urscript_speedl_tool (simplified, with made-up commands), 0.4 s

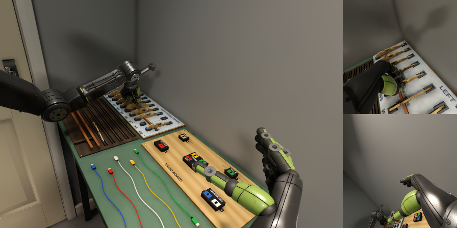R 112 197 251, -45 -7 89, 87 -26 42, 96, tips 15 -12 123, 21 106 124, 4 106 125, -13 107 122, -28 104 102. L -118 454 898, 31 95 7, 53 -11 -84, 1, tips 15 -37 125, 21 -53 124, 5 -53 123, -10 -40 66, -21 -39 59. Base. Camera 484, 4 49 87, 100 -9 0

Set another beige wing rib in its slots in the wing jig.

right: speedl(in_tool([0.000, 0.000, 0.000, 0.00, 0.00, 0.00]), a=5)
right: rq_move(0)
right: set_thumb([0.000, 0.000, 0.000])
right: set_index([0.000, 0.000, 0.000])
right: set_middle([0.000, 0.000, 0.000])
right: set_ring([0.000, 0.000, 0.000])
right: set_little([0.000, 0.000, 0.000])
left: speedl(in_tool([-0.003, 0.001, 0.011, 0.00, 0.07, -0.01]), a=5)
left: rq_move(255)
left: set_thumb([0.000, 0.000, 0.000])
left: set_index([0.000, 0.000, 0.000])
left: set_middle([0.000, 0.000, 0.000])
left: set_ring([0.000, 0.000, 0.000])
left: set_little([0.000, 0.000, 0.000])
set_base([0.000, 0.000, 0.000])
